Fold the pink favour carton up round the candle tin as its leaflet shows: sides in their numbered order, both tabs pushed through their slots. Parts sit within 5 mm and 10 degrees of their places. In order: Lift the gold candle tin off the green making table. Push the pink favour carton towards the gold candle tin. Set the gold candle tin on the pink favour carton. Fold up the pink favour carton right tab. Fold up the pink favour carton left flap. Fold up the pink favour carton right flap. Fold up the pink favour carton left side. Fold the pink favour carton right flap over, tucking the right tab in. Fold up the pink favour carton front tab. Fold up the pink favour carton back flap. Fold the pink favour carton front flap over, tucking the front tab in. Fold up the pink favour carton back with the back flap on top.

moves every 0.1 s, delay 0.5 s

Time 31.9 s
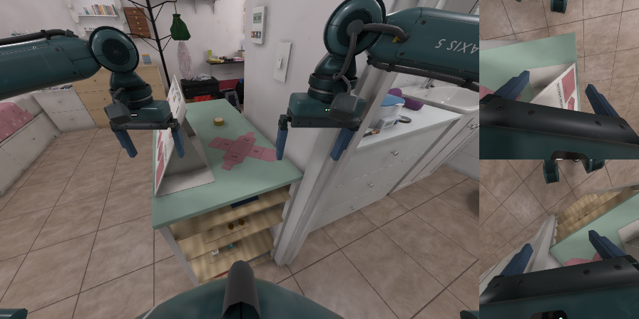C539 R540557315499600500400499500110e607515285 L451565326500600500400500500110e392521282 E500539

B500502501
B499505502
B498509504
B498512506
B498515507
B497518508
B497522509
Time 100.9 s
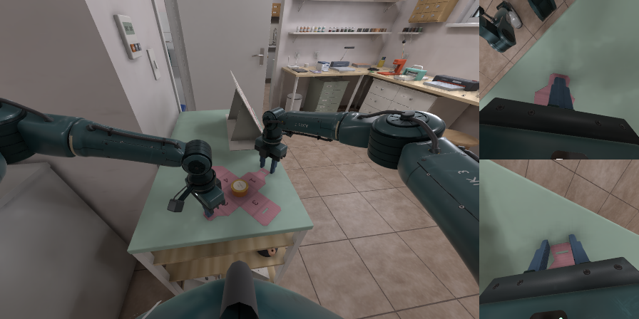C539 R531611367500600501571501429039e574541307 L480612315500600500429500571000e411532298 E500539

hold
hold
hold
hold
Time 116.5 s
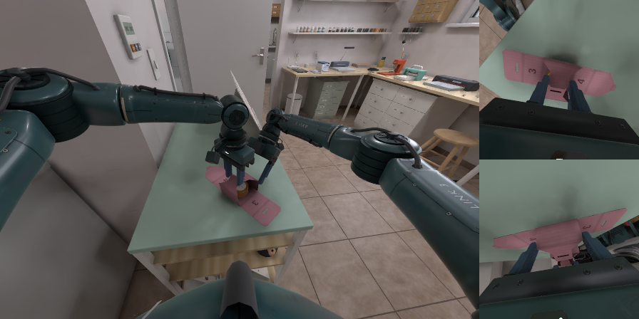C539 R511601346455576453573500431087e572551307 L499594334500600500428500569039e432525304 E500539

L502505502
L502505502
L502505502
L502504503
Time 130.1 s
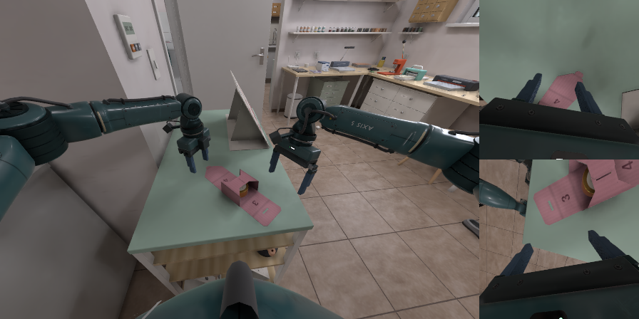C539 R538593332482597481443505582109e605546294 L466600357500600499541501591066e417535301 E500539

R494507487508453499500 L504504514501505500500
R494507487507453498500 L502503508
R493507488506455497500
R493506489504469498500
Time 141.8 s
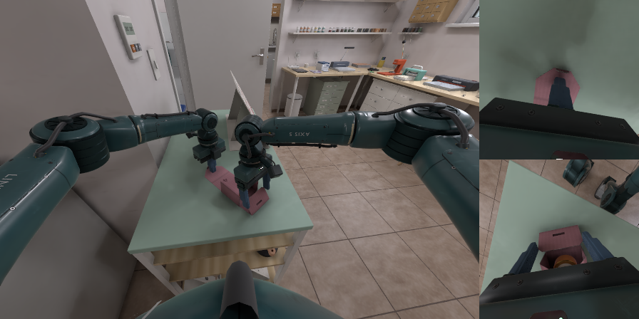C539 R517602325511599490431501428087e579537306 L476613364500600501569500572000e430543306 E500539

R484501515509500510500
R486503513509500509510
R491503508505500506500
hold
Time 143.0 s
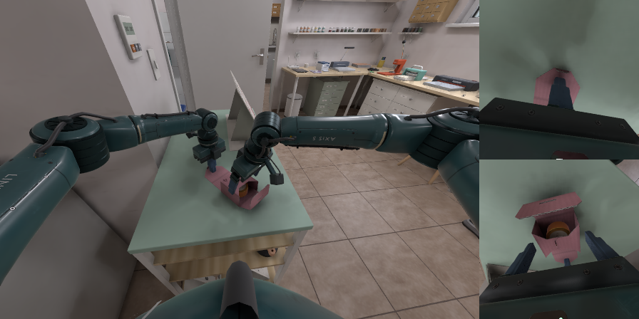C539 R507596334479596520431500428097e590538302 L476613364500600501570500572000e430543306 E500539

R516531484500500501500
R507539493501500501500
R498537501502500502500
R492529507502500503500
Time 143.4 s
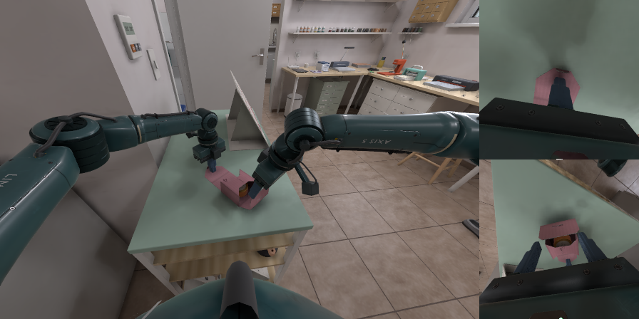C539 R519589323477595522431500428074e605534294 L476613364500600501570500572000e430543306 E500539

R489516511502500503500
R487504513503500503500
R488494512504500504500
R489487511505500505500
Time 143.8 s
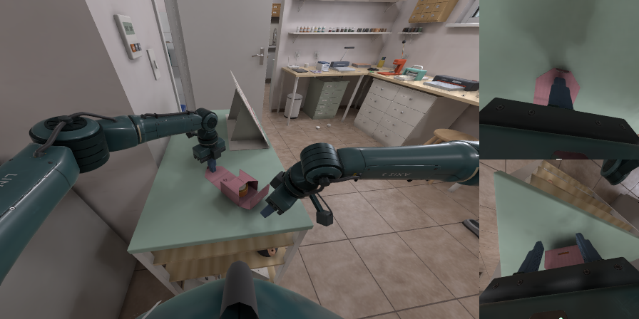C539 R526603316475594525431500428064e613541288 L476613364500600501570500572000e430543306 E500539

R491485510505500505500
R491487509505500505500
R491490509505500506500
R492493509505500506500
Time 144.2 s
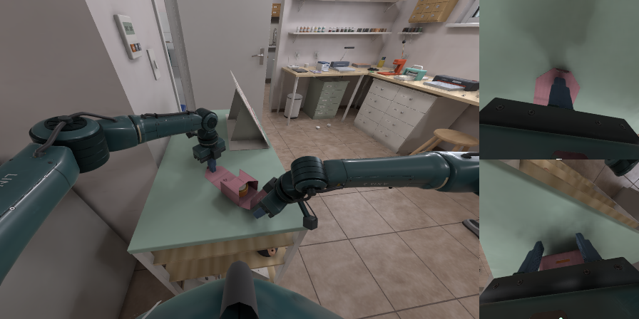C539 R522609320471592528431500428064e610546290 L476613364500600501570500572000e430543306 E500539

R493494508505500506500
R493494507505500505500
R493495506504500504500e498500501
R493497507504500504500e498501501
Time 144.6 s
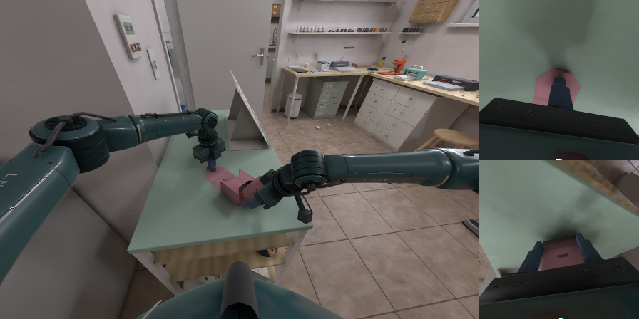C539 R517603325463586535431500428064e610546291 L476613364500600501570500572000e430543306 E500539

R494499506503500503500e499502501
R496501504
R498505502500500501500
R500507501
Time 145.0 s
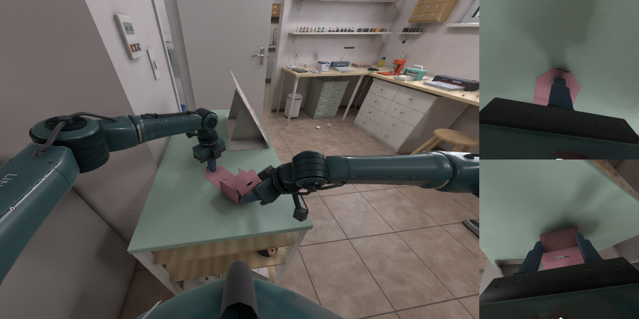C539 R514600327457581541431500428064e611547290 L476613364500600501570500572000e430543306 E500539

R501507499
hold
hold
L501500499
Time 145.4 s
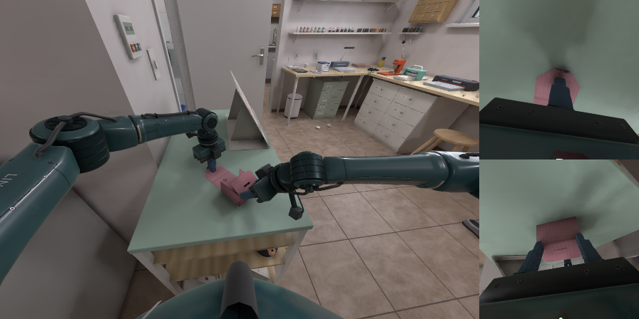C539 R512599330454577545431500428064e610547291 L476613364500600501570500572000e430543306 E500539

L501494499
L500492500
L499495501500500500540
L500499501500500500540
L500500501500500500540
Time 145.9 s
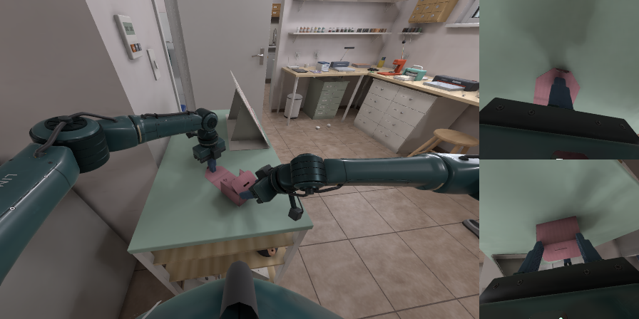C539 R512599330453576546431501428064e610548290 L476613364500600501570500572000e430543306 E500539

L500500501500500500540
L500500500500500500540
L500500500500500500540
L500500501500500500540
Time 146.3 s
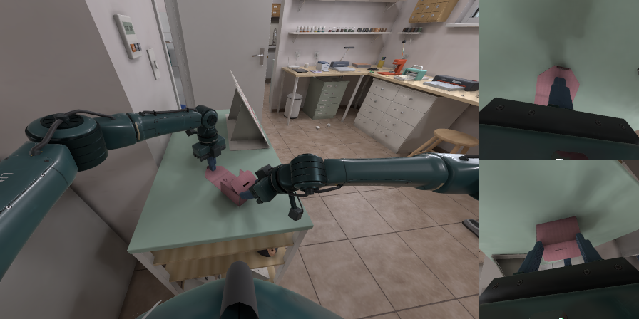C539 R512599330453576546431501428064e610548290 L476611363500600500570500572000e430542306 E500539

L500501501500500500540
L500501500500500500540
L500501500499500500539
hold
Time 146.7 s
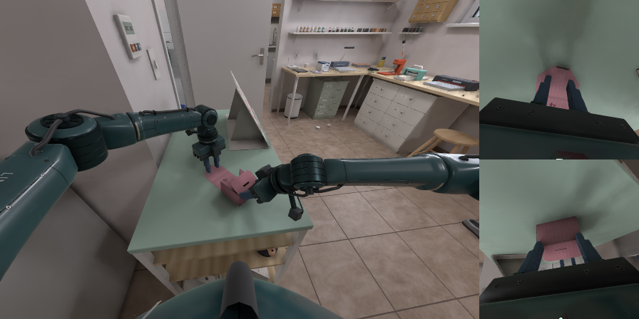C539 R512599330453576546431501428064e610548290 L476610363500600500570500572035e430542306 E500539

hold
hold
hold
L500502500
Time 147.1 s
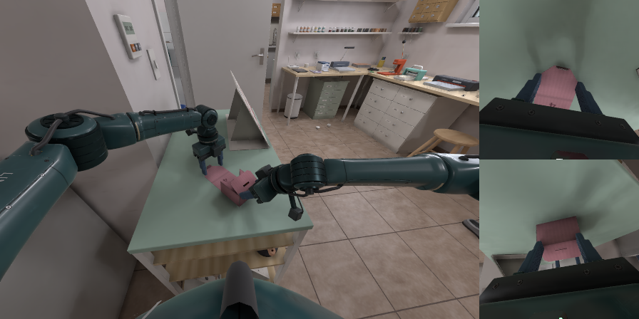C539 R512599330453576546431501428064e610548290 L476610363500600500570500572067e430542306 E500539

L499508501
L498513502
L499510501
hold
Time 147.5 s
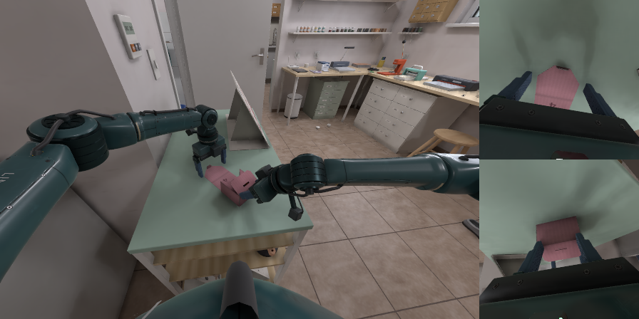C539 R512599330453576546431501428064e610548290 L476610363500600500570500572101e430542306 E500539

hold
L500503501
L499503501500501500482
hold
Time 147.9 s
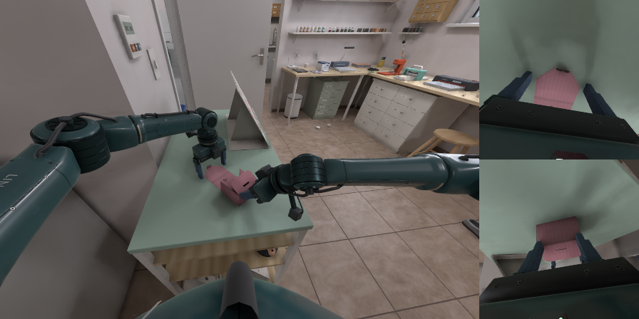C539 R512599330453576546431501428064e610548290 L476613364500600500570500572101e430544306 E500539

hold
L500503501
L500503501500500500494
hold
hold
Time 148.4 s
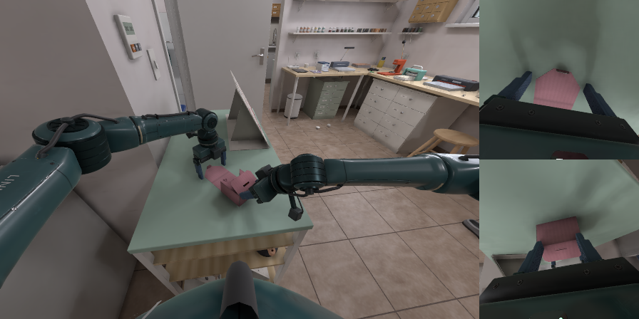C539 R512599330453576546431501428064e610548290 L476613364500600500570500571098e430544306 E500539

hold
L500498501
L500493500
L501489500501499501500e500490500
L501490499503499503500e500488500
L501492499507500507500e500486499
L502494499511500511500
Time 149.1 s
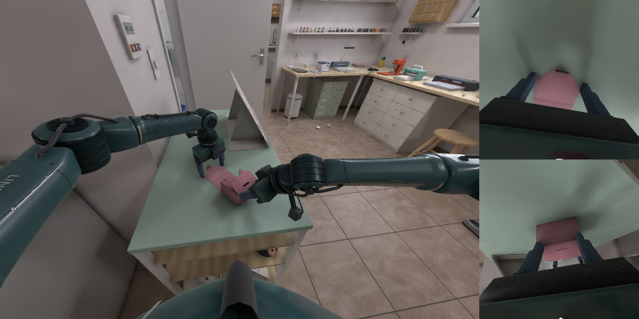C539 R512599330453576546431501428064e610548290 L475613364500600500570500571086e430544306 E500539

L503494499512500512500
L503494498511500511500
L504493497511500511500
L505493496511500511500
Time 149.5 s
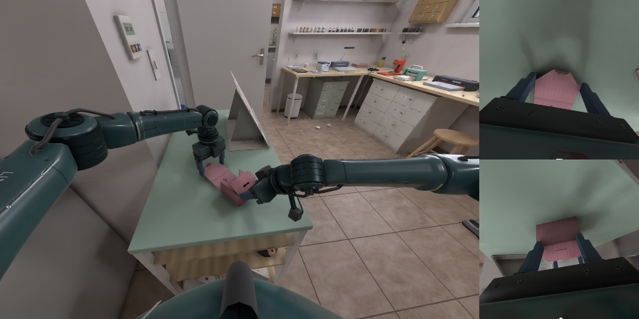C539 R512600330453576546431501428064e610548290 L476610363497600502570501571086e430541306 E500539

L507492494509500509500
L508492493507500507500
L510491491502501502500
L512490489498501498500
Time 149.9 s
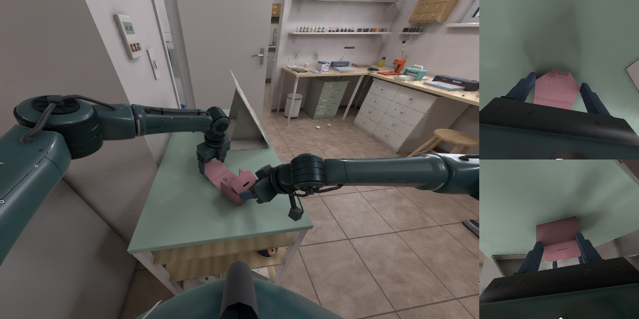C539 R512599330453576546431501428064e610548290 L476607363481597518570501571086e432534306 E500539

L513488488494500494500
L515486486492500492500
L516485485491500491500
L517487483490500491500
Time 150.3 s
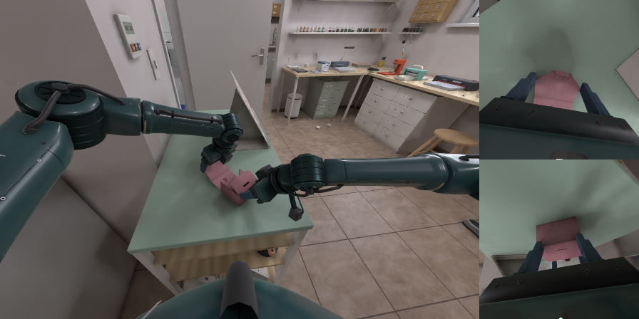C539 R512599330453576545431501428064e610548290 L478603361464587534569500572087e437529306 E500539

L518491482490500490500e497497499
L519495481490500490500
L518499482490500490500
L517503483490500490500
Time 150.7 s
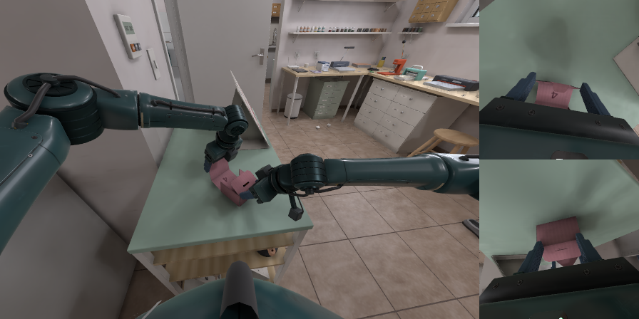C539 R512599330453576545431500428064e610548290 L483597356471591528570500572087e436527305 E500539

L515507485491500491500
L512509488492500492500
L506507493495500495500
hold
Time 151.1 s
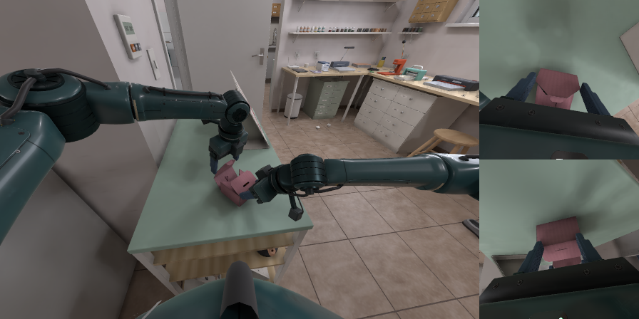C539 R512600330453576545431500428064e610548290 L492592348485598515570500572087e435526305 E500539

hold
hold
L502504498
L504506496
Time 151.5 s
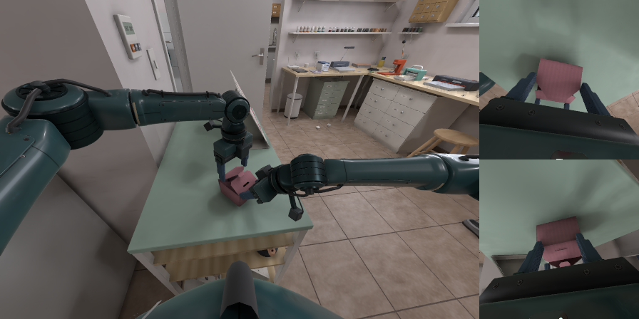C539 R512600330453576545431500428064e610548290 L498594342497600503570500572087e434530305 E500539

L504506497
L502506498
L501505499
L501505500
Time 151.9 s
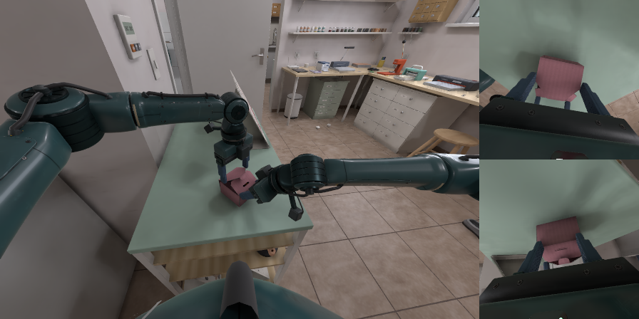C539 R512600330453576545431501428064e610548290 L499595341500600500570500572086e433531305 E500539

hold
hold
hold
L500502500
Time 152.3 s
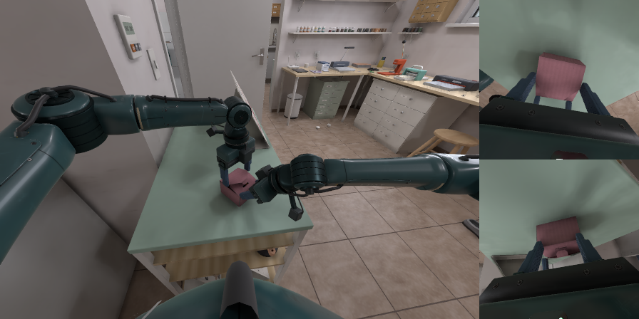C539 R512600330453576545431500428064e610548290 L501597339500600500570500572086e434532306 E500539

L500504500
L500505500
L501505500
L501505499
L501505500
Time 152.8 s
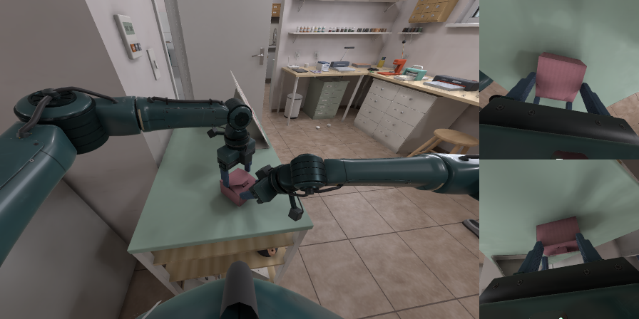C539 R512600330453576545431500428064e610548290 L501598339500600500570500572086e435532306 E500539

L500506500
L500505500
hold
L500504501
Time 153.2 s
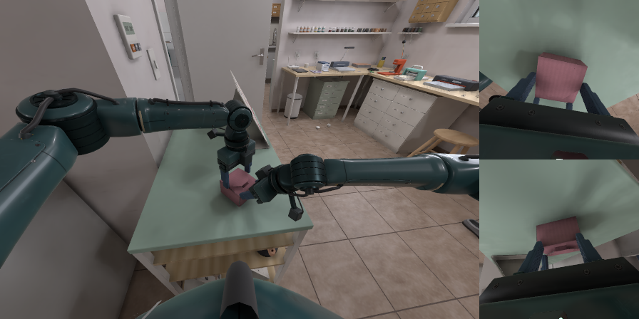C539 R512600330453576545431500428064e610548290 L501599339499600500570500572087e435533306 E500539

hold
hold
L499503501
L499501501500501500512
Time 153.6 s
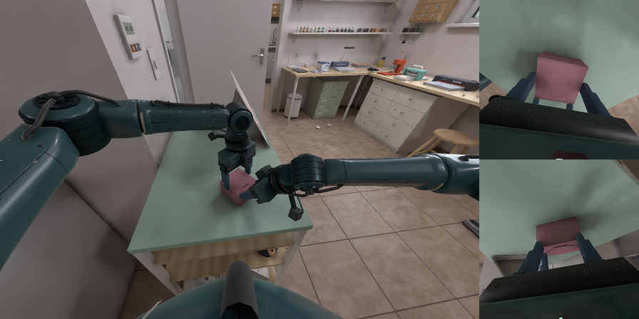C539 R512600330453576545431500428064e610548290 L501600339499600500570500572087e435533306 E500539

hold
hold
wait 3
R500503500 L500489500
R501499499 L499477501e500486498
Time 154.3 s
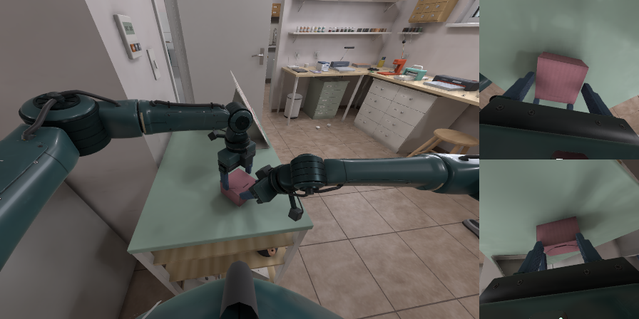C539 R512600330453576545431500428064e610548290 L501600339499600500570501571097e435533306 E500539

R504492496 L495468506e497482496
R508484492 L489464512e496483496
R512477489 L484463516e495485496
R515472486 L480466520e494488496
R517468484 L475470525e494491496
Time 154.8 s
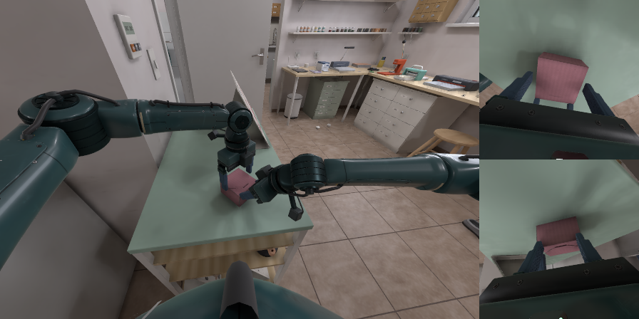C539 R512600330453576545431500428064e610548290 L501598339499600500570500571098e435533306 E500539

R518467483 L474476525e496493497
R520469481500500499500 L484487516
R520473482 L495496505
R512484489
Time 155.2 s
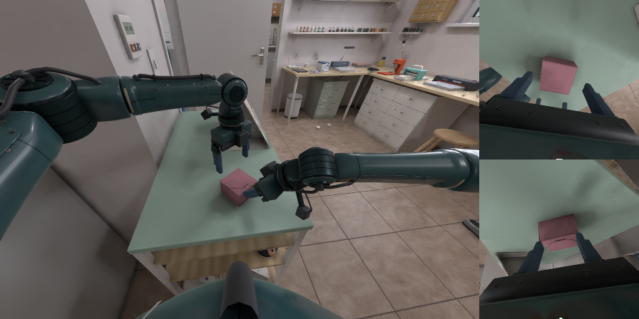C539 R514595327453577544431500428064e614544287 L498585342500600500570500571098e433525304 E500539

R504495496 L500500500
hold
hold
hold
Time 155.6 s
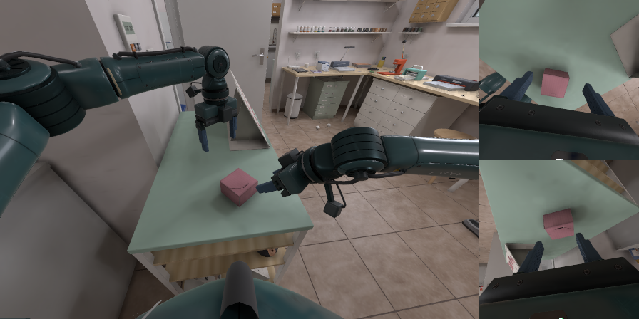C539 R522580320453576545431500428064e622537278 L487573352500600500570500571098e431522303 E500539

hold
hold
hold
hold
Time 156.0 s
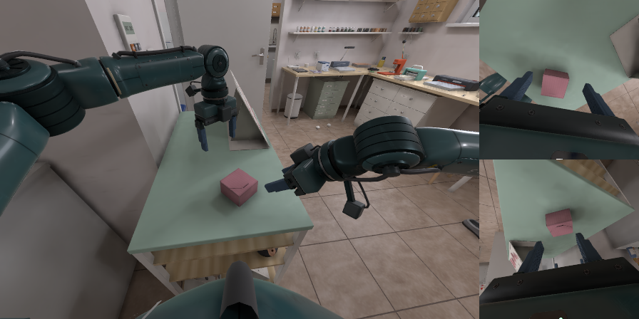C539 R526575316454577545431500428064e625536274 L487573353500600500570500571098e431522303 E500539

hold
hold
hold
hold
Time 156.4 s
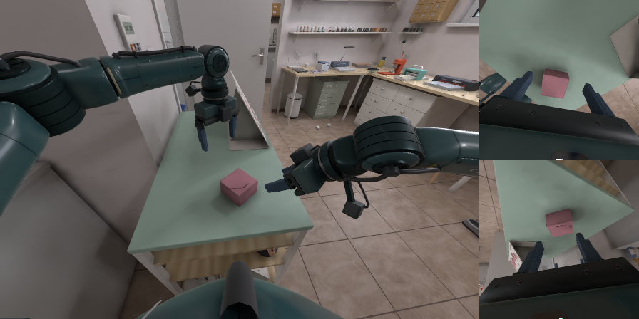C539 R526575316454577544431500428064e625536274 L487573353500600500570500571098e431522303 E500539

hold
hold
hold
hold
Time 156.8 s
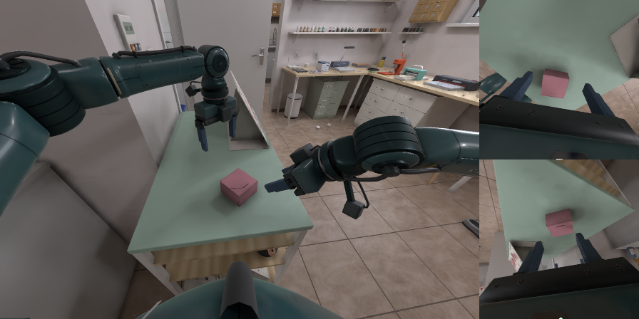C539 R526575316454577544431500428064e625536274 L487573353500600500570500571098e431522303 E500539

done
